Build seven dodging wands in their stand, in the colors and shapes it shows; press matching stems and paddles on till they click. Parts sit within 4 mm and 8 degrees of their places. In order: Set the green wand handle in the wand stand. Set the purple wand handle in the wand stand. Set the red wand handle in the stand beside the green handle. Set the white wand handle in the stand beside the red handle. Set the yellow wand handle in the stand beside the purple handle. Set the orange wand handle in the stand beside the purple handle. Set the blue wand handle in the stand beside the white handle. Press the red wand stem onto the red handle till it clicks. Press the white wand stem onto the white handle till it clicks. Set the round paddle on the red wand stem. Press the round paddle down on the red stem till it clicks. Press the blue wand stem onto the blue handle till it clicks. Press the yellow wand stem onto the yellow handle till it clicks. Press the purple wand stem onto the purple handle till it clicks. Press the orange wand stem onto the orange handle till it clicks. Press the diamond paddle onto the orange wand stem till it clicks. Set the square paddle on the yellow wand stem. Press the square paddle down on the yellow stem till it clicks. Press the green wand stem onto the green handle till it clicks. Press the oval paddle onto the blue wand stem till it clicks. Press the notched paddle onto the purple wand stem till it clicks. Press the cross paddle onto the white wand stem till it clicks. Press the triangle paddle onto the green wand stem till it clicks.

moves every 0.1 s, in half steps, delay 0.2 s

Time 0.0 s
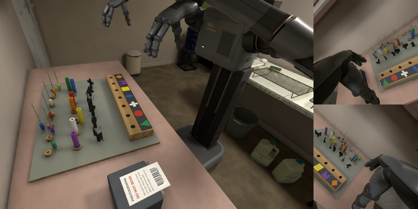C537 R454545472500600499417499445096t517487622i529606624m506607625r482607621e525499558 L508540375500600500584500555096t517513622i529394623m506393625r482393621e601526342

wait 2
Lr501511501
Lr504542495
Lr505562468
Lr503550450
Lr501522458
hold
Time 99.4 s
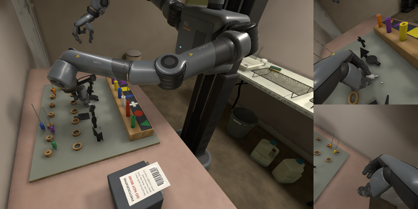C537 R408571477500600500405500468035t517521624i526573625m506572625r487540567e491512549 L429617397521598502541493409000t516466623i524445624m506456568r487460560e513555364

Lm500500497r500499498
hold
hold
Lm500499499r500499499
hold
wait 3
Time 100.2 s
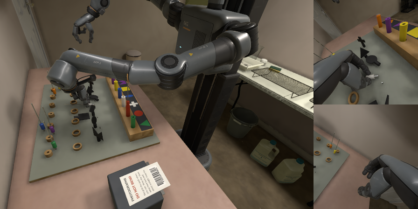C537 R408571477500600500405500468035t517521624i526573625m506572625r487540567e491512549 L429617397521598502541493409000t516466623i524445624m506455564r486457556e513555364

hold
hold
L501500503
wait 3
L500492500
L500486500
L500482500
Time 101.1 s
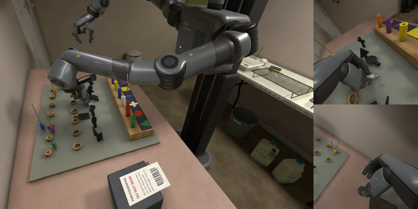C537 R408571477500600500405500468035t517521624i526573625m506572625r487540567e491512549 L429617397521598502541493409000t516466623i524445624m506455564r486457556e513555364

L501482498
L501488498
L500496500
hold
hold
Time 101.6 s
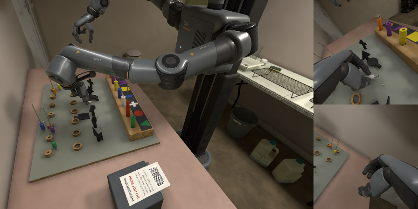C537 R408571477500600500405500468035t517521624i526573625m506572625r487540567e491512549 L429613397521598502541493409000t516465623i524445624m506455564r486457556e513554363

L502474501499500502500
L503450499499498506500
L505444498495492517500
L512450498493486527500
L518454499493484532500e559514428
L522456499493484532500
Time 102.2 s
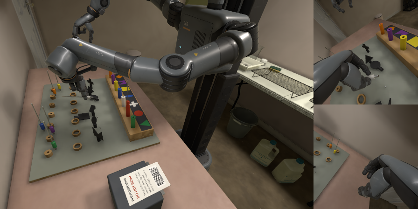C537 R407571477500600500405500468035t517521624i526573625m506572625r487540567e491512549 L429605397515599501544494410000t516465623i524445624m506455564r486457556e517553356

L526458500490484533500
L530460502489484535500
L534464502488486532500
L538468499488486532500
L540472498488484532500
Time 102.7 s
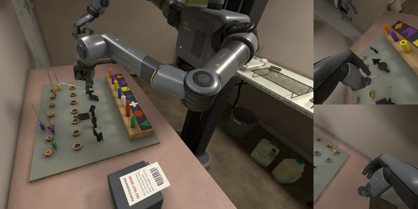C537 R408571477500600500405500468035t517521624i526573625m506572625r487540567e491512549 L434593396484598492558503419000t516465623i524445624m506455564r486457556e533555338

L542474499487484531500
L542478499485484530500
L542482499485484530500
L545484497484484532500
L545488496482484531500
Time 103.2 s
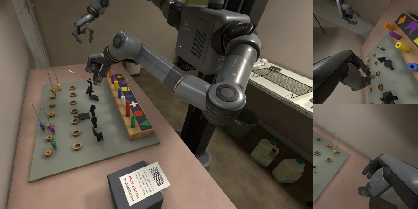C537 R408571476500600500405500468035t517521624i526573625m506572625r487540567e491512549 L444585395458588477567513427000t516465623i524445624m506455564r486457556e547559331

L546492494483484530500
L547494496483484530500
L547496496480484531500
L545500496478482530500t503492497
L545504496479482528500
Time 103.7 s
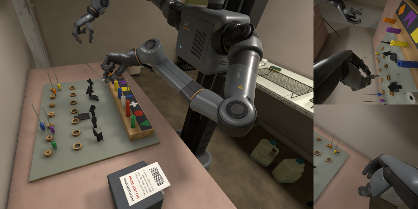C537 R408571477500600500405500468035t517521624i526573625m506572625r487540567e491512549 L456581394440568458573523435000t516465623i524445624m506455564r486457556e560570332

L544506495479484528500
L541510496478484530500t500498500i500504499
L537514496477484527500e522524516
L525514498482486523500t499502502i500500502m500501511r500502510e510518513
L509508499t500500502i500500502
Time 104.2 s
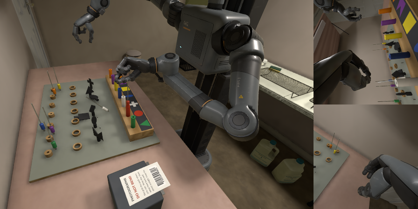C537 R408571477500600500405500468035t517521624i526573625m506572625r487540567e491512549 L468581392434541437575532441000t518461622i524449623m506455564r486457556e570580336

Lt500498501
L500500500t500495500
Lt500497499i500505499
L500492500501498498500
L498472499501496492500t500504500i500497500
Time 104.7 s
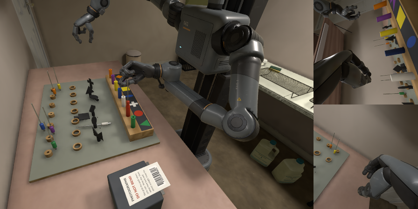C537 R408571477500600500405500468035t517521624i526573625m506572625r487540567e491512549 L471583391434529430575535443000t517461624i524448625m506456574r487459566e571582337

L497452501501492483500t500511500i501485501
L495436502501488477500t501514500i502482501
L492426503503486473500i502482500e415504531
L492422503506486472500i501492499e399496537
L488432503506486472500
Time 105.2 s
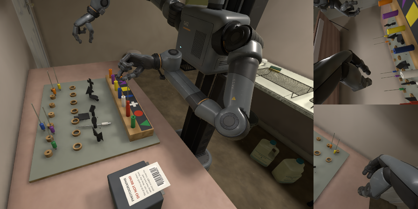C537 R408571476500600500405500468035t517521624i526573625m506572625r487540567e491512549 L471574391442537427581526448007t517470624i525439626m506456575r487459566e564584341

L481460505506486470500
L478492506507488473500
L484520502507490479500
L492530499504492486500
L498520499503496493500
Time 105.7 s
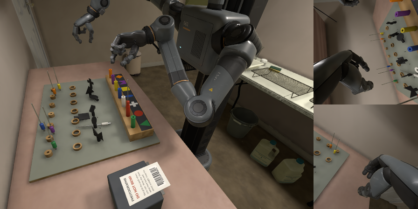C537 R407571477500600500405500468035t517521624i526573625m506572625r487540567e491512549 L467561392463554424591505460016t517476624i525431625m506456575r487459566e540582352

hold
hold
hold
Lt499503500i500496501
Lt499512501i501485502
Lt499525501i502474501
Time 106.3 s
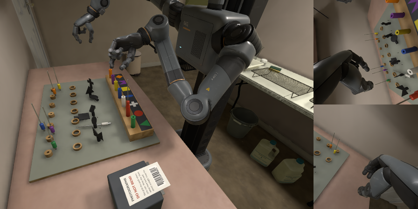C537 R408571477500600500405500468035t517521624i526573625m506572625r487540567e491512549 L467565392470558424593500463017t517476624i525431625m506456575r487459566e539583354

Lt501530499i503473499
Lt501524497i502479497
hold
hold
hold
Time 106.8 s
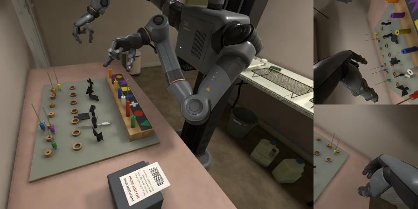C537 R408571477500600500405500468035t517521624i526573625m506572625r487540567e491512549 L467565392470558424593500463064t517507623i529399625m506456575r487459566e539583354

hold
hold
Le493472475
Le485438450
Le483420443
Le484416447
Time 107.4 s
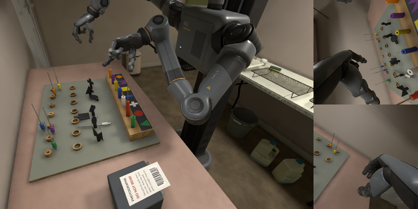C537 R408571477500600500405500468035t517521624i526573625m506572625r487540567e491512549 L467565392470558424593500463070t517513622i529396624m506456575r487459566e539581352

Le486410452
L500498500500500500500e490410458
L500498500e490406467
Le491402475
Le495406481
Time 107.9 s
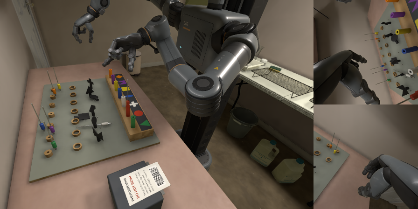C537 R408571477500600500405500468035t517521624i526573625m506572625r487540567e491512549 L466565392470557424593500463070t517513622i529396624m506456575r487459566e535558339

Le496406489
Re500500500 Le498402495
Le500404500
Le502404510
L499498502e503406514
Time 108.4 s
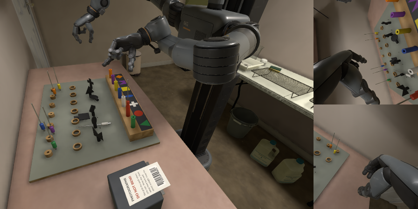C537 R408571477500600500405500468035t517521624i526573625m506572625r487540567e491512549 L467565392470557424593500463070t517513622i529396624m506456575r487459566e533532334

Le504410521
L501498503502500501500e506410527
L502500501e508416532
Le509438525
hold
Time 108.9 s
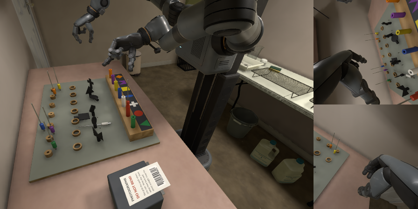C537 R408571477500600500405500468035t517521624i526573625m506572625r487540567e491512549 L467565392470557424593501463070t517513622i529396624m506456575r487459566e534507339

hold
hold
L494496489503492499500t500498501i500502501
L492490479505484498500t500492502i499508501
L489490476507476499500t500489502i499511501
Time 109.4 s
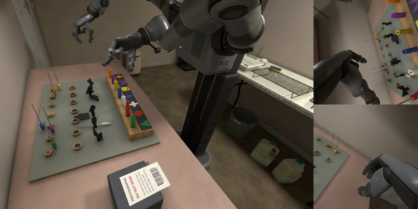C537 R408571476500600500405500468035t517521624i526573625m506572625r487540567e491512549 L467565392470558424593500464070t517513622i529397624m506456575r487459566e535499343

L487494475509468499500t500487501i499511498
L485498474510464498500i499509494
L486500472511462500500i500510488e484500513
L487504470510462502500i500511486e484502513
L487510470510464502500t499499496i499510490
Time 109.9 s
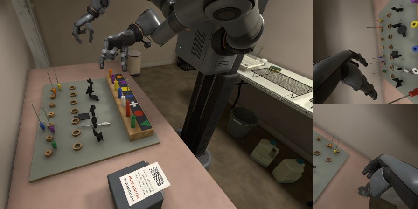C537 R408571477500600500405500468035t517521624i526573625m506572625r487540567e491512549 L464564385492564424600501491046t517497626i527414621m506456575r487459566e533499344

L489516471510464502500t500494491i499510496
L488518473510464502500t500489484i499510499
L489522476510462502500t500490487i499505500
L490526478509462504500t500491492i500504499
L491526481508464506500t500490498i500502500e480518511
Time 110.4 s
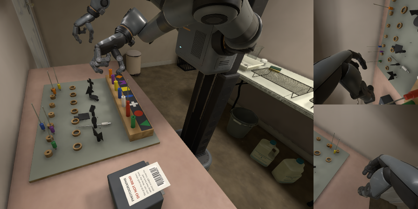C537 R408571476500600500405500468035t517521624i526573625m506572625r487540567e491512549 L461568377517571432597502526027t517487612i526431609m506456575r487459566e528502346

L493528482508464506500t500495499i500502500e484502517
L494528484508464506500t500497500e483494523
L495528487508464508500t500498500e483494525
L495528487508464508500t500496500e483496523
L495530487508464508500t500500499i500501500e483506519
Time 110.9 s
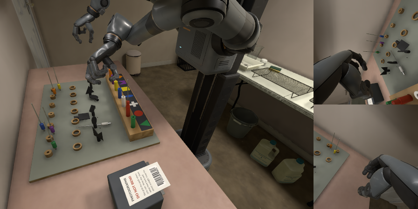C537 R408571476500600500405500468035t517521624i526573625m506572625r487540567e491512549 L460576373535578447581503558016t517477608i526434609m506456575r487459566e523505350

L497530488507462509500t500498499i500503499m500500499r500500499e484502522
L498532490505462509500t500500499i500501500m500500501r500500501e484504522
L497530492504464511500t500497500i500502499m500500499r500500499e483516514
L497532492504464511500t500498501i500498501m500500501r500500501e486522507
L499532491504464511500e487510516
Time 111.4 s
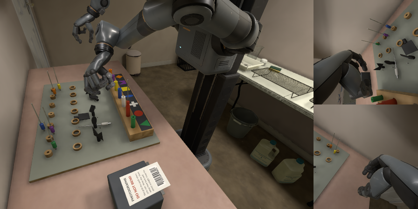C537 R408571477500600500405500468035t517521624i526573625m506572625r487540567e491512549 L459584370544584466556504583012t517475607i526436609m506456575r487459566e519506356

L499532491504464511500e488504519
L499530493502464510500
L500532496502464510500
L501534494500464511500
L501532494500462511500
